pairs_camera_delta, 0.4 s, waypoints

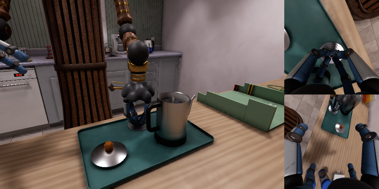R -388 -32 395, 61 68 40, 9 45 -89, 195, tips 0 -110 179, 109 0 179, 0 109 179, -109 0 179. L -16 111 644, 0 93 36, -62 -28 73, 12, tips 0 15 179, 16 0 179, 0 -16 179, -16 0 179. Camera 363, 0 -93 -36

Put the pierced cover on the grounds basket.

R: position x=+0 y=+0 z=+0 rotation rx=-0.1 ry=+0.0 rz=+0.0 | L: position x=+0 y=-17 z=-7 grip=-12 thumb thumb_x=+0 thumb_y=-11 thumb_z=-6 index index_x=-17 index_y=+0 index_z=-10 middle middle_x=+0 middle_y=+16 middle_z=-10 ring ring_x=+16 ring_y=+0 ring_z=-10
